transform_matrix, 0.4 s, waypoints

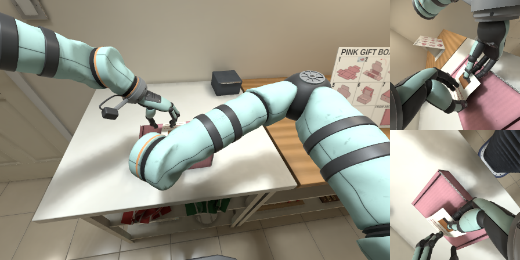R 461 0 976, 98 -1 -20, -20 -5 -98, 0, tips 13 35 105, 17 44 106, 4 44 106. L 501 27 990, 6 0 -100, -7 100 0, 33, tips 13 -17 104, 18 -62 105, 4 -62 105. Base. Head -8 38. Camera 169 -11 1323, 66 -11 -74, -14 -99 3
right matrix: 0.000 -0.203 0.979 0.461 -0.999 -0.052 -0.011 0.000 0.053 -0.978 -0.202 0.976; gripper: 0.000; thumb: 0.013 0.035 0.105; index: 0.017 0.044 0.106; middle: 0.004 0.044 0.106
left matrix: -0.995 -0.071 0.063 0.501 -0.071 0.997 0.004 0.027 -0.063 -0.001 -0.998 0.990; gripper: 0.033; thumb: 0.013 -0.017 0.104; index: 0.018 -0.062 0.105; middle: 0.004 -0.062 0.105
base: 0.000 0.000 0.000
head: -0.140 0.657

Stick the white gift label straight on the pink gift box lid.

right matrix: 0.001 -0.204 0.979 0.461 -0.999 -0.050 -0.009 -0.001 0.051 -0.978 -0.204 0.969; thumb: 0.014 0.045 0.101; index: 0.017 0.037 0.103; middle: 0.003 0.040 0.104
left matrix: -0.995 -0.073 0.067 0.502 -0.073 0.997 0.000 0.000 -0.067 -0.004 -0.998 0.946; thumb: 0.013 -0.016 0.105; index: 0.018 -0.062 0.106
